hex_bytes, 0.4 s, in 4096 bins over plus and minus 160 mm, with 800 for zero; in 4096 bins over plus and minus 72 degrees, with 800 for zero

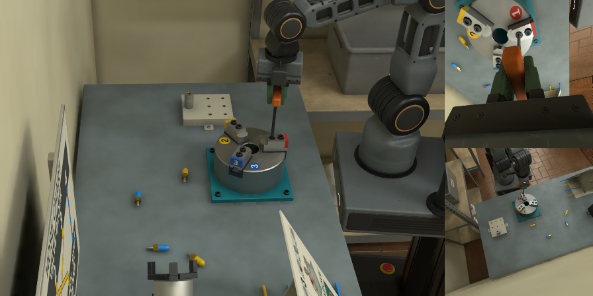R 163 930 1349, 0 100 0, 100 -1 -8, 17. Base. Camera 1162, 3 63 78, 100 -5 0

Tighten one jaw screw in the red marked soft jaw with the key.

7FF80F80180D7FDD45FF5800800800
